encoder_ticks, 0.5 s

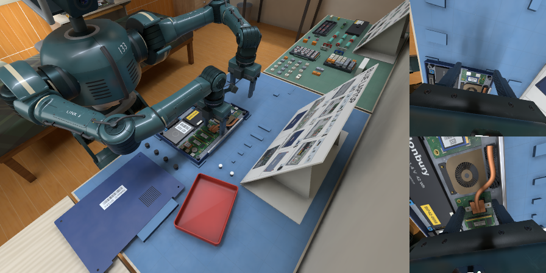R joints 83 -14 -81 68 -100 97 -9, 409 161 26, 0 1 -100, 100 0 0, 63. L joints 112 72 -105 112 98 -93 -51, 400 346 76, -1 0 -100, 100 0 -1, 72. Torso joints 258. Base. Camera 741 -256 594, -44 48 -76, 76 64 -3
2992,1884,1126,2821,905,3148,1945,63,3318,2872,848,3323,3164,993,1469,72,258,0,0,2048

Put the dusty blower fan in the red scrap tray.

2999,1884,1131,2821,910,3154,1946,48,3318,2872,848,3323,3164,993,1469,72,258,0,0,2048
